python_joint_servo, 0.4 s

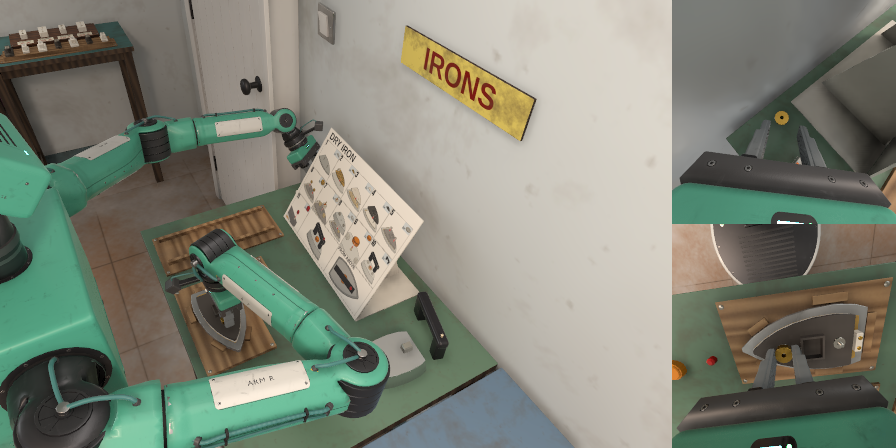R joints 79 13 -90 122 -101 93 107, 366 36 48, 1 0 -100, -1 100 0, 23. L joints 75 44 -75 52 109 -62 126, 814 384 51, 37 -49 -79, -80 -61 0, 40. Torso joints 581. Base. Camera 201 -642 936, 41 62 -67, 85 -52 4
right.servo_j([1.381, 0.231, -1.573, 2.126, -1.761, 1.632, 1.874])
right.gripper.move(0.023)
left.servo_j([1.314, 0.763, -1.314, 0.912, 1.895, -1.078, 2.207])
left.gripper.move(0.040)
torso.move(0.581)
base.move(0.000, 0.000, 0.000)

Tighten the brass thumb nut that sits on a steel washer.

right.servo_j([1.310, 0.232, -1.513, 2.131, -1.803, 1.701, 2.779])
right.gripper.move(0.033)
